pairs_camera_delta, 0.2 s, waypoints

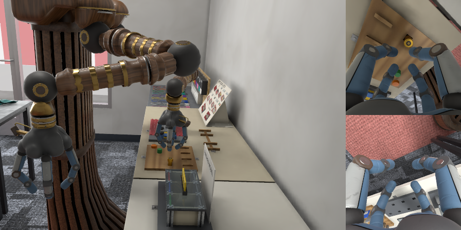R -349 199 820, -5 96 29, 93 -6 37, 60, tips 0 -40 179, 40 0 179, 0 40 179, -40 0 179. L -10 144 1390, -7 95 30, -14 29 -95, 42, tips 0 31 179, 30 0 179, 0 -31 179, -31 0 179. Base. Camera 644, 5 -96 -29

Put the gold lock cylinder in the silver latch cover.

R: position x=+0 y=+0 z=+0 grip=-1 thumb thumb_x=+0 thumb_y=+0 thumb_z=+0 index index_x=+0 index_y=+0 index_z=+1 middle middle_x=+0 middle_y=+0 middle_z=+1 ring ring_x=+0 ring_y=+0 ring_z=+1 | L: position x=+1 y=+19 z=-20 rotation rx=-0.3 ry=+0.6 rz=-0.4 grip=+1 thumb thumb_x=+0 thumb_y=+0 thumb_z=+0 index index_x=+1 index_y=+0 index_z=+0 middle middle_x=+0 middle_y=+0 middle_z=+0 ring ring_x=+0 ring_y=+0 ring_z=+0 | base forward=+0 left=+0 turn_left=+0.0
